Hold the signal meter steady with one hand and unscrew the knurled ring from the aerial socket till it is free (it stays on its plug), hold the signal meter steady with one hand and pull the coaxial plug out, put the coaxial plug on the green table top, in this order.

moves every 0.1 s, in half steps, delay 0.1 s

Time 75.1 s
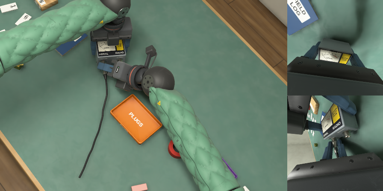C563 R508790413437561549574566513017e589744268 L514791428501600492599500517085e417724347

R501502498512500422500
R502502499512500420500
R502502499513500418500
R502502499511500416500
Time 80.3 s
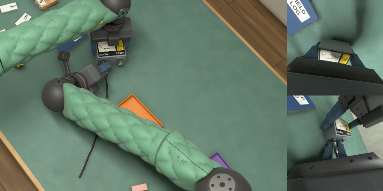C563 R511789414555547569558419509017e568714299 L514791428501600493599500517085e417724347

R496502499497500512511
R496502499495500526500 L493498496
R494504498491498547500
R495504496489498568500 L493498494
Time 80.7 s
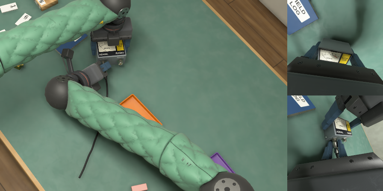C563 R511790414548556568568427511027e570714297 L514791428501600493599500517085e418724347

R495500496488500580500
R495498496487500584500
R492496498485500587500
R492494498485500589500 L493498496
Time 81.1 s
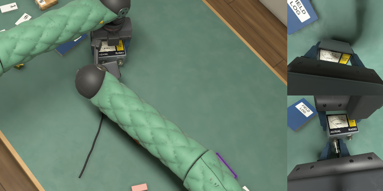C563 R510791413502580560598486516028e583721281 L514791428501600493598500517085e417724348

R492492498486498585500
R494492498489498582500
R494494498490500580500
R494494498488500578500
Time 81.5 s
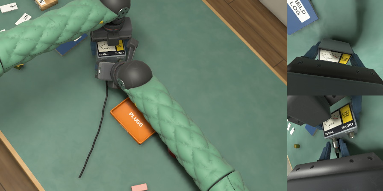C563 R509790413459575552591539515028e588729273 L514791428501600493599500517085e417724348

R496492499490500570500
R496492499491500560500
R496494499496500536500 L493498494
R496496499499500516500
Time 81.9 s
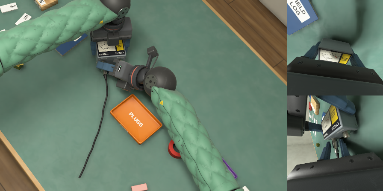C563 R508790413429551547562578510028e589748267 L514791428501600492599500517085e416724348

hold
hold
R501498498502500492472 L495498495
R501498498503500482500
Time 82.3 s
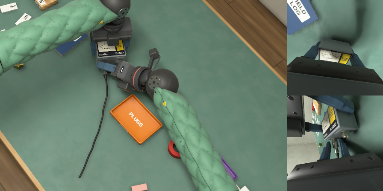C563 R508790413428550548561578510028e589749267 L514791428501600493599500517085e416724348

R500498500506500464500
R500500500508500450500
R501502498509500440500
R501502498510500436500 L493498494
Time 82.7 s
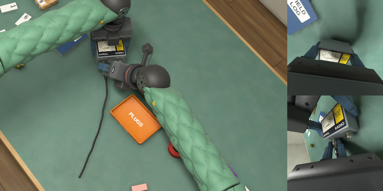C563 R509790413449569551584552514017e590735270 L514791428501600492599500517085e417724347

R501502498510500436500
R502502499508500436500
R502500499507500438500
R503500497509500438500
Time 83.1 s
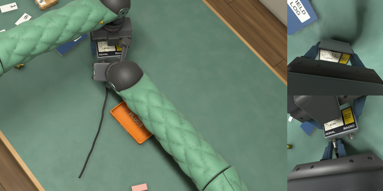C563 R509790413485581557598506516017e586723277 L514791428501600493599500517085e417724347

R503500497510500436500
R503498497510500436500
R503498497508500436500
R503498497507500438500
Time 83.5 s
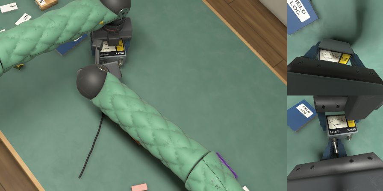C563 R510790413518575563593465515017e582719284 L514791428501600493599500517085e417724348

R503498497507500438500
R502498494509500440500 L493498496
R502498494506500450500
R500498494505500462500
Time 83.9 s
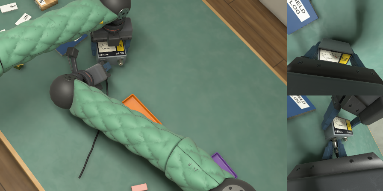C563 R511789413550553569565425510017e571714296 L514791427501600493598500517085e417724348

R500498494502502480500
hold
hold
hold
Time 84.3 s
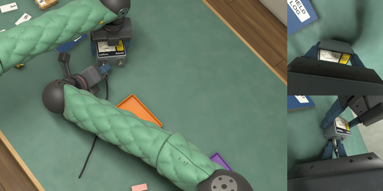C563 R511790412555548569558419509017e569714298 L514791428501600493598500517085e417724348

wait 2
R498498499
hold
R498498499500498500511
R498498499498498506500
R498498499498498516500
R499498498493500533500
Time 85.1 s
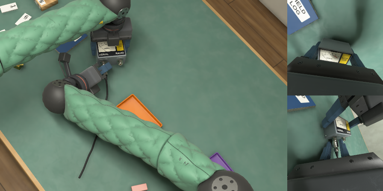C563 R511790413553550569561421510028e571714296 L514791428501600493599500517085e417724348

R500500494488502551500
R498500487479508560500
R500500479468512562500
R497498474458512561500
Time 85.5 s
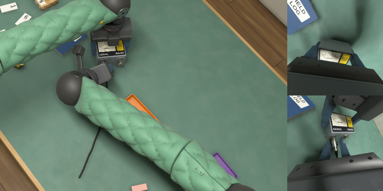C563 R511791411532574559586451515028e578716288 L514791428501600493599500517085e417724348

R498498472454510558500 L493498496
R496496476463506550500
R498496485474502540500
R498498491485500523500
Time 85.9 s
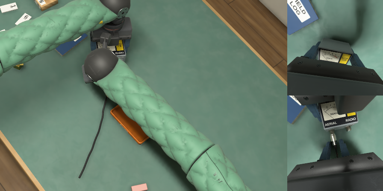C563 R511791406501594533598493518028e582718284 L514791428501600492599500517085e417724348

hold
hold
hold
R496494499500500500472
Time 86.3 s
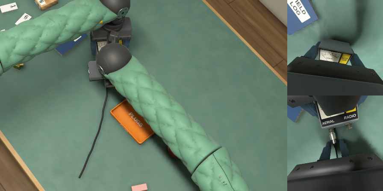C563 R511791405495596529598500518028e582719284 L514791428501600493599500517085e417724348

L495498495
R499494498
hold
hold
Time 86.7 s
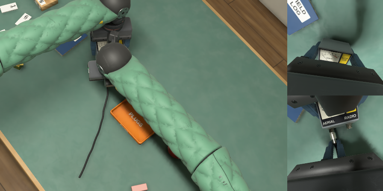C563 R511791405495596529598500518013e582719284 L514791428501600493599500517085e417724348

hold
R500496492
R500496485
R501498482
R500498477
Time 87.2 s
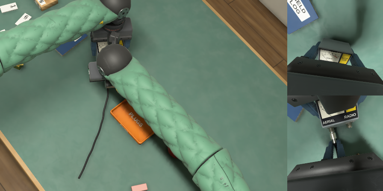C563 R512790404495595529598500518013e583719282 L514791427501600492598500518085e417724348

R502498471
R501496473
R501496484
hold
